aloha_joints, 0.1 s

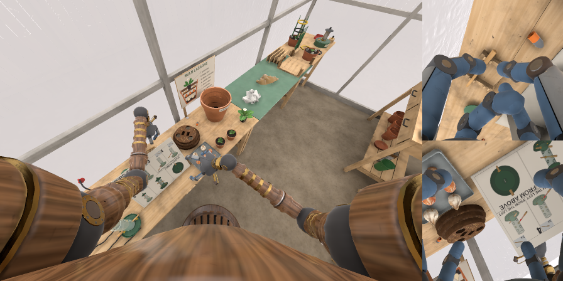R joints 84 26 -134 118 29 -59 -17, 437 102 203, 22 62 -75, 25 71 66, 151, tips 0 -85 179, 85 0 179, 0 85 179, -85 0 179. L joints 36 24 -26 75 2 -97 104, 660 486 140, -4 14 -99, 45 -88 -15, 0, tips 0 22 179, 27 0 179, 0 26 114, -27 0 179. Torso joints 632. Base. Camera 105 4 1061, 52 2 -85, 3 -100 0
[0.636, 0.416, -0.445, 1.307, 0.027, -1.694, 1.821, 0.00, 0.000, 0.022, 0.179, 0.027, 0.000, 0.179, 0.000, 0.026, 0.114, -0.027, 0.000, 0.179, 1.463, 0.460, -2.338, 2.057, 0.513, -1.022, -0.289, 0.77, 0.000, -0.085, 0.179, 0.085, 0.000, 0.179, 0.000, 0.085, 0.179, -0.085, 0.000, 0.179, 0.632, 0.000, 0.000, 0.000]

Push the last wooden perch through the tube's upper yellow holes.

[0.608, 0.436, -0.380, 1.175, 0.074, -1.611, 1.946, 0.00, 0.000, 0.022, 0.179, 0.027, 0.000, 0.179, 0.000, 0.026, 0.114, -0.027, 0.000, 0.179, 1.463, 0.460, -2.339, 2.057, 0.514, -1.022, -0.289, 0.77, 0.000, -0.085, 0.179, 0.085, 0.001, 0.179, 0.000, 0.085, 0.179, -0.085, 0.001, 0.179, 0.632, 0.000, 0.000, 0.000]
